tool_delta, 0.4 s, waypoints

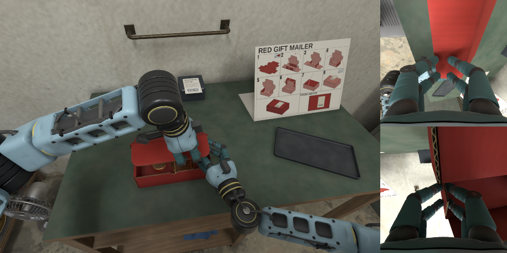R 51 476 341, -35 3 94, -94 -6 -35, 0, tips 19 -7 131, 19 8 131, -19 9 131, -19 -6 130. L -2 402 279, 21 95 22, -15 -19 97, 15, tips 18 15 131, 19 -17 132, -19 -14 131, -19 14 131. Base. Camera 595, 0 75 67, 100 0 0

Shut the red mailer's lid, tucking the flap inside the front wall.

R500500484493502497513t500493500i500506500m500505499r500492500 L498509488508500495495t500499500i500504499m500501500r500500500 B500500500
